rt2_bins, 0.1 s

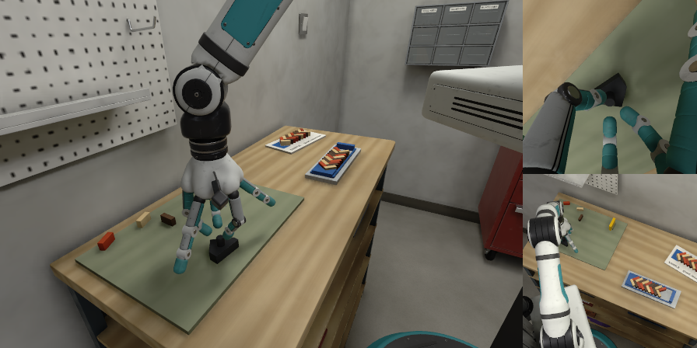R 167 588 886, 0 0 -100, 77 64 0, 26, tips 0 -21 146, 113 -37 129, 13 17 147, -12 17 147, -112 -36 130. Base. Camera -266 585 1207, 88 -16 -45, -20 -98 -3

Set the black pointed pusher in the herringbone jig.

0 128 128 124 128 128 128 220 128 130 128 128 128 128 127 126 128 130 126 128 128 128 128 128 128 128
